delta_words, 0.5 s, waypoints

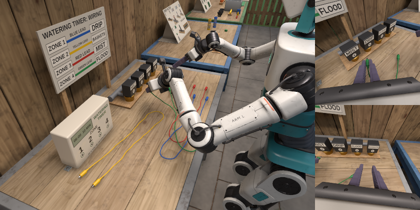R 107 552 1143, -63 68 37, 51 0 86, 34. L -43 596 945, -41 66 63, 84 0 55, 13. Base. Camera 691, 0 59 81, 100 1 0

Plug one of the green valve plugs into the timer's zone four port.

R left 22 down 53 near 69 cw 33 L left 66 down 4 near 187 ccw 23 close 13 B500500500
